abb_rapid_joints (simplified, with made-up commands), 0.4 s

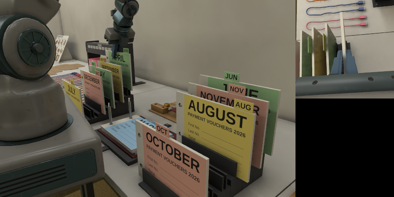R joints -34 29 9 106 44 34 89, 416 444 238, -7 54 -84, 99 13 0, 5. Torso joints 559. Base. Camera 73 -509 364, 43 85 -31, 88 -47 -5
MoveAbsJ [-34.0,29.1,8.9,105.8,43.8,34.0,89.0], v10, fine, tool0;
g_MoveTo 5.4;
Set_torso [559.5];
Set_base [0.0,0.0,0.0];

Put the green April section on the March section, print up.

MoveAbsJ [-32.6,20.9,5.4,103.5,38.9,46.5,95.3], v300, fine, tool0;
g_MoveTo 0.0;
Set_base [0.1,0.0,0.0];
